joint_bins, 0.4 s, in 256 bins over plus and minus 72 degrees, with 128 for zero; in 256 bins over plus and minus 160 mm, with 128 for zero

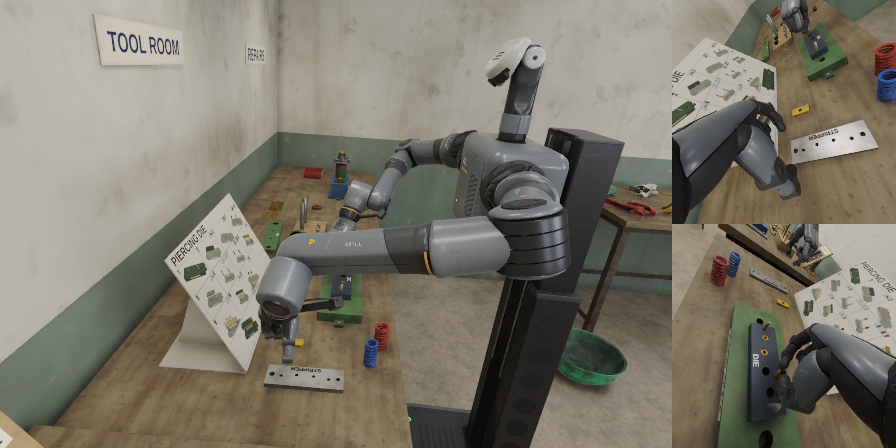R joints 45 69 -72 132 50 -41 20, 439 -60 77, 0 1 -100, 48 88 1, 2, tips 16 32 108, 25 55 110, 6 45 66, -13 42 58. L joints 50 92 -64 101 127 -52 -64, 515 363 109, -2 3 -100, -37 93 3, 35, tips 17 -12 112, 27 -82 113, 6 -44 75, -13 -40 67. Torso joints 686. Base. Camera 385 976 633, 7 -92 -38, -99 -10 6

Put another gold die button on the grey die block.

126 124 126 127 124 127 129 1 129 129 128 128 128 128 128 128 127 128 128 128 128 128 128 128 128 128 128 93 128 128 128 128 128 128 128 128 128 128 128 128 128 128 128 128
